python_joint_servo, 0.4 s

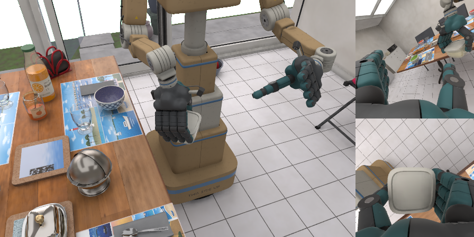R joints 6 10 101 -157 95 -133, 467 -230 873, 18 22 -96, 75 -66 -1, 95, tips 0 -67 180, 43 53 183, 14 53 183, -14 53 183, -43 53 183. L joints 15 12 75 99 -67 -34, 577 66 1030, 38 -92 -6, -78 -28 -56, 156, tips 0 97 180, 43 -93 183, 14 -93 183, -14 -93 183, -43 -93 183. Torso joints 665. Camera 1179 -508 1576, -71 26 -66, 34 94 0
right.servo_j([0.112, 0.181, 1.758, -2.745, 1.652, -2.317])
right.gripper.move(0.095)
right.move_thumb(0.000, -0.067, 0.180)
right.move_index(0.043, 0.053, 0.183)
right.move_middle(0.014, 0.053, 0.183)
right.move_ring(-0.014, 0.053, 0.183)
right.move_little(-0.043, 0.053, 0.183)
left.servo_j([0.260, 0.215, 1.307, 1.732, -1.162, -0.593])
left.gripper.move(0.156)
left.move_thumb(0.000, 0.097, 0.180)
left.move_index(0.043, -0.093, 0.183)
left.move_middle(0.014, -0.093, 0.183)
left.move_ring(-0.014, -0.093, 0.183)
left.move_little(-0.043, -0.093, 0.183)
torso.move(0.665)

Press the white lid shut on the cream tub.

right.servo_j([0.232, 0.084, 1.659, -2.786, 1.731, -2.574])
right.gripper.move(0.080)
right.move_thumb(0.000, -0.047, 0.180)
right.move_index(0.043, 0.044, 0.183)
right.move_middle(0.014, 0.043, 0.183)
right.move_ring(-0.014, 0.043, 0.183)
right.move_little(-0.043, 0.044, 0.183)
left.servo_j([0.393, 0.075, 1.195, 1.545, -1.312, -0.701])
